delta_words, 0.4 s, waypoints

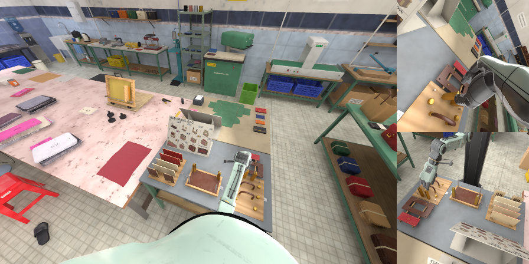R 313 833 484, 24 97 -10, 35 1 94, 21, tips 19 28 148, 20 84 150, 8 52 89, -13 49 80. Base. Head 23 46. Camera 1009, 0 72 70, 100 0 0

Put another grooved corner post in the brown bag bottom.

R right 46 down 32 near 4 tipaway 0 open 1t500500500i500500500m500500500r500500500 B501500500 E497500
